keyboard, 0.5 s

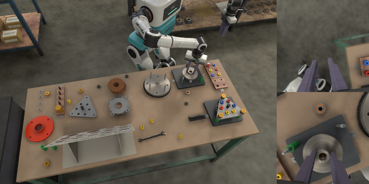R 363 1072 857, 0 100 0, -93 0 37, 35. L 617 995 1157, 0 100 0, 15 0 -99, 27. Base. Camera 1157, 0 84 54, 100 0 0

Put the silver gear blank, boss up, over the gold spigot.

R> f23 x35
